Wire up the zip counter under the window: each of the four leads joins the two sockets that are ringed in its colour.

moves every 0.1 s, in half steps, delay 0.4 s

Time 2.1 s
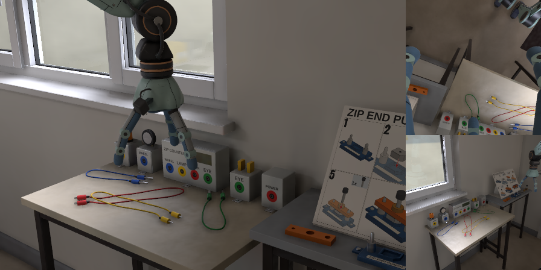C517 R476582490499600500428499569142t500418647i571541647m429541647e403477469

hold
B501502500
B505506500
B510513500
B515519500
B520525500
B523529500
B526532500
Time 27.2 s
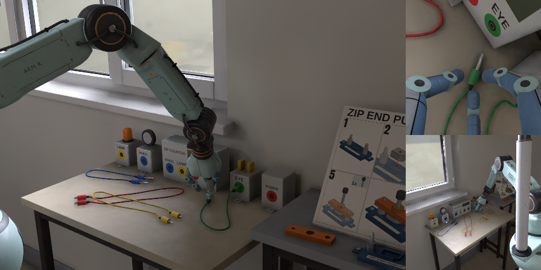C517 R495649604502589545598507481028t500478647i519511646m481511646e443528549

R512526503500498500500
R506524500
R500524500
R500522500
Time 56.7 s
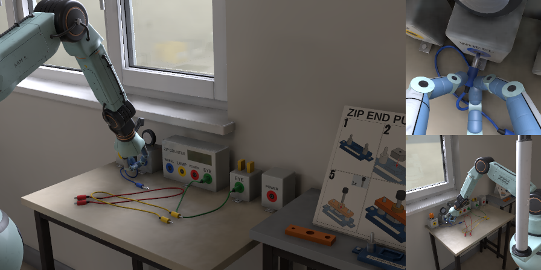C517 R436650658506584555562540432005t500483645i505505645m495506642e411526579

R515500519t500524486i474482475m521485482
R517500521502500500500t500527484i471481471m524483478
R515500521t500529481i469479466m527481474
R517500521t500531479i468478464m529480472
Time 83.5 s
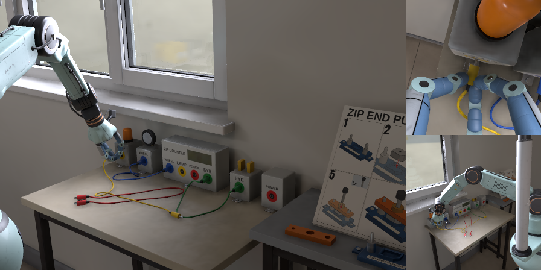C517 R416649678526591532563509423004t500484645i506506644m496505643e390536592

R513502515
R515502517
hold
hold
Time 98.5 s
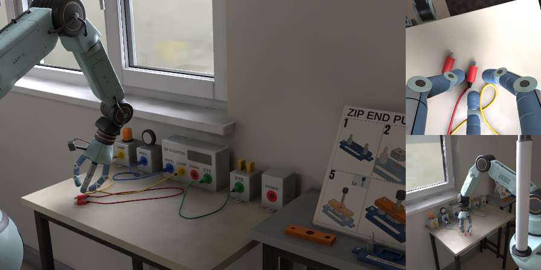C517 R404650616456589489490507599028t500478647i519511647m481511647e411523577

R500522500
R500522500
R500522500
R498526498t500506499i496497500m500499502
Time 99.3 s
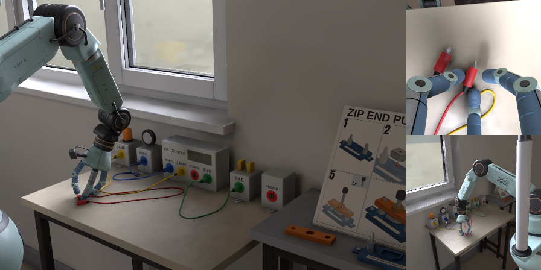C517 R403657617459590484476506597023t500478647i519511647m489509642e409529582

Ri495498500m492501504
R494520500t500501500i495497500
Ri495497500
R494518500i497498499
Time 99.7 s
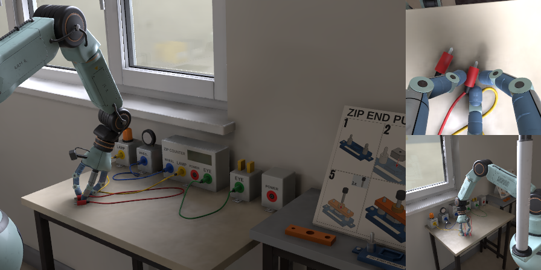C517 R403657617459590483476507597015t500481647i514508647m492508643e410530582

Rt500515493i484491489m508492495
R494514500t500527485i471483474m522484482
R494502500t500536476i464478461m531479469
R494486500t500534477i466479463m530480470
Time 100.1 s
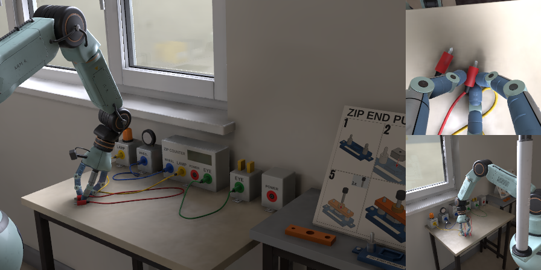C517 R403657617459589483476507597012t500481647i509506647m492508643e409530582

R498472500i467479464m528480471
R500466500t500528482i471481471m524482478
R500478500t500523487i476483478m519485484
hold
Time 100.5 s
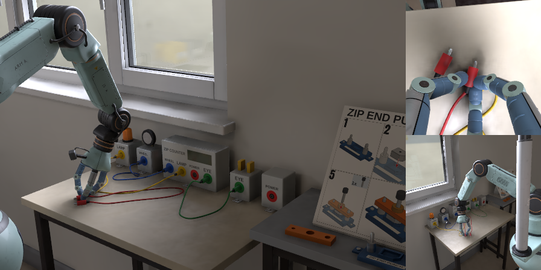C517 R402657617458589483476507597005t500484646i505505645m495507642e409530582

hold
hold
R510484499500514498500
R520470497502530498500
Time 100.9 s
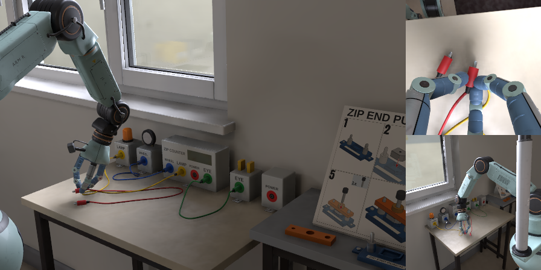C517 R402652617458589483476507597005t500484645i505506645m495507642e408526580

R536470494502552498500
R552474493500572500500
R567480492498586500500
R577484490498596500500t500527484i472482474m523483480
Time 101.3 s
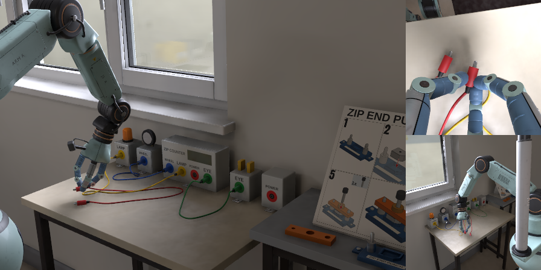C517 R404649617458590487483507598006t500484646i505505645m495507642e409524579

R585490491498600502500t500530481i469480469m526481476
R589494493496602502500t500532477i467479464m528480471
R593498493496602502500t500532478i467478464
R596500495498602502500
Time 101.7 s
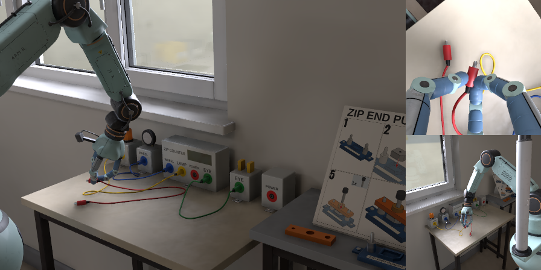C517 R416644616458590511538507592006t500484646i505505645m495507642e415517570

R598504498498602504500m528479471
R600506500500602504500
R602510504502602504500
R604514508504598504500
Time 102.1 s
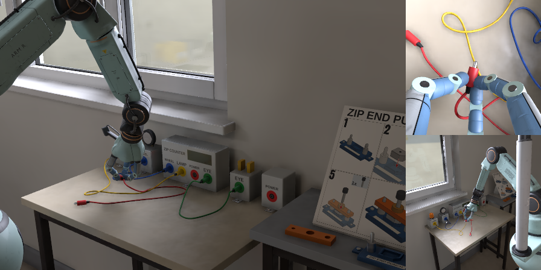C517 R436643616475590535591510539005t500485645i505506645m495507642e421512562

R597516514506592504500
R585516519506578504500
R565516526506552502500
R543514526506528498500
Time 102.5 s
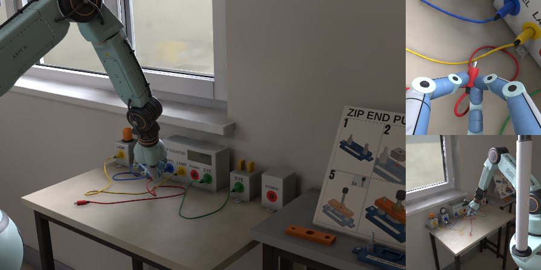C517 R459645617502590544592515465005t500485645i505506645m495507642e425513559

R521508517504512498500
R508500508t500530480i469479467m526480474
R502498504500500498500t500525486i474482476m521483482
Rt500523487i476483478m519484484
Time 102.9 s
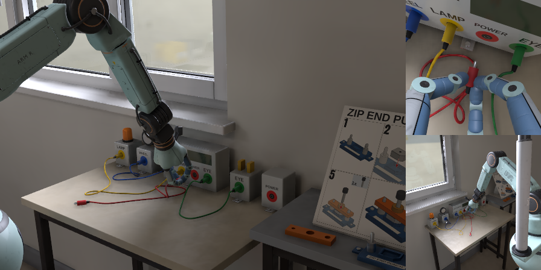C517 R476649621521588542564520426005t500485645i505506645m495507642e428520561

hold
R502500502
R511500513500498500500
R519502521500496500500
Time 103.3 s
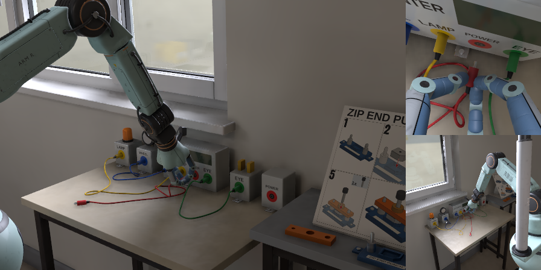C517 R477649622523588542562521424005t500484646i505506645m495507642e429522562

R517502521
R513500515
R509500513
R509500513
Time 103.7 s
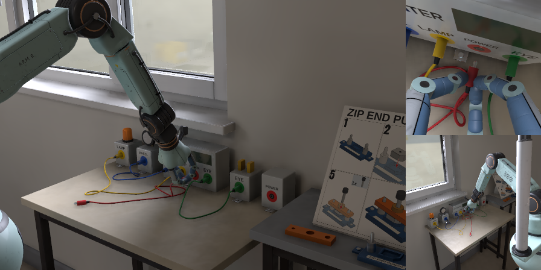C517 R479649624523588542562520425006t500484646i505506645m495507642e429522562

R511500515
R515500517t500527483i473482474m523483479
R517500521t500530481i470480469m526481475
R519500521t500532478i468478464m530479470
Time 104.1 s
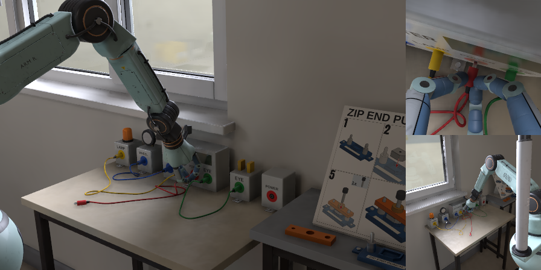C517 R481649627522588542563520425006t500484646i505506645m495507642e430525563

R513502517
R513502515m529478471
R513502515
hold
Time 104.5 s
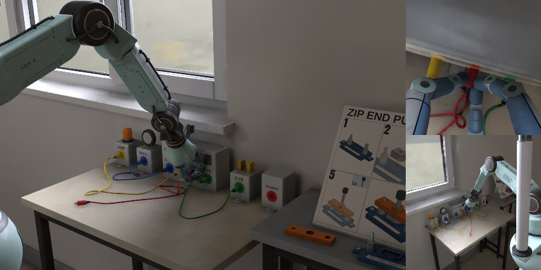C517 R483649629521588542563520425006t500485645i504506644m494508642e430527564

hold
R508500508
R504498504
R508498508
R509498515
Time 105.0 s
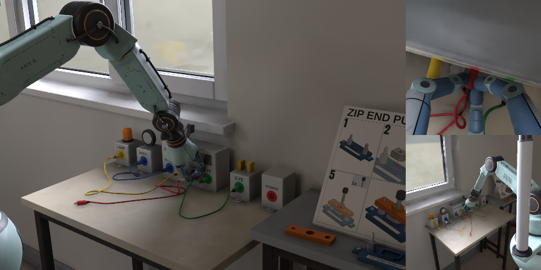C517 R483649629521588542563520425006t500486645i504507644m494509642e430528564

R509500515
R509502517
R511504515
hold
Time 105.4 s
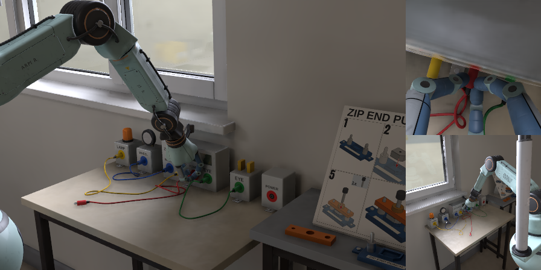C517 R483649629521588542563520425005t500486645i504507644m495509642e430527564

R513504513
R515502513
hold
R513500515
R513500517
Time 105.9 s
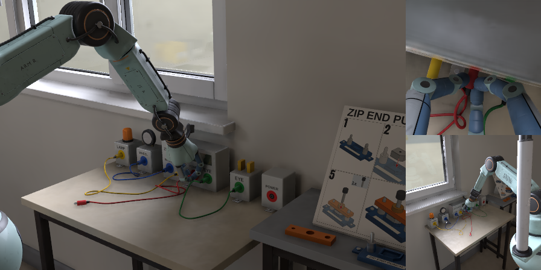C517 R483649629521588542563520425006t500486645i504507644m495509642e430527564

R515502517
R515502517
hold
hold
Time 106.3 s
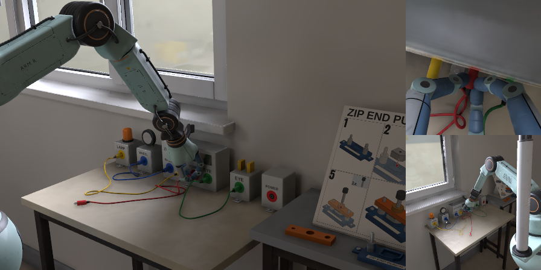C517 R483649629521588542563520425006t500486645i504507644m494509642e430527564

R511502513t500516491i482487485m517487488
R506502506t500499500i499500500m501500500
R504502504t500498500i502501500m499501500
R502502502t500496500i503502500m497502500
R500502500t500496500i503502500m497501500
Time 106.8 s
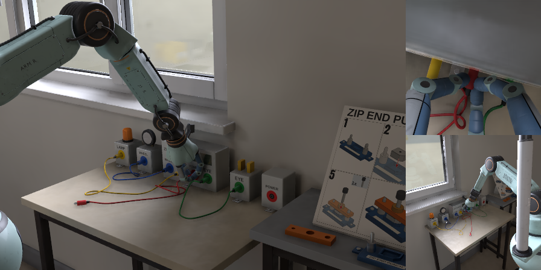C517 R483649629521588542563520425006t500486645i504507644m494509642e430528564

R498502498i503501500
R496500498i503501500m498500500
R496498496t500501500i506502500m498500500
R494490492t500500501i508502501m495500502
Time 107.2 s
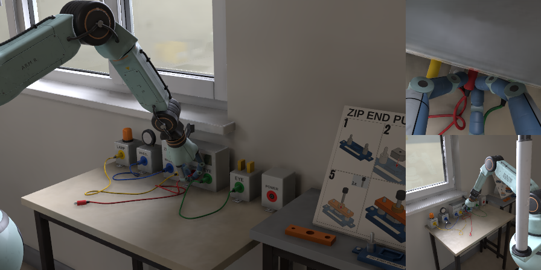C517 R483649629522588542563520425011t500483645i506508645m492511643e430527564

R489484487498498500500t500499501i509502502m494499503
R477480481496490500500t500498501m494499503
R463480476494480500500i504500501m495500502
R444480471488458497500
